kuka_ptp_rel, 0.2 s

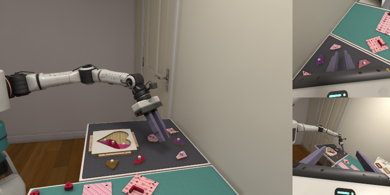R joints 43 31 17 120 -73 87 -27, 403 -157 319, 30 95 -7, 92 -27 27, 128. L joints 102 50 -102 61 -83 54 2, 715 408 75, 61 -10 -79, -16 -99 1, 23. Torso joints 204. Base. Camera 974 -218 435, -46 84 -28, 87 49 3

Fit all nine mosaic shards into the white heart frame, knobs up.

R: PTP_REL {A1 -0.06, A2 0.00, A3 0.06, A4 -0.04, A5 0.03, A6 0.02, A7 -0.06}
L: PTP_REL {A1 -0.06, A2 -3.96, A3 -2.06, A4 -3.61, A5 -4.46, A6 -0.94, A7 9.87}
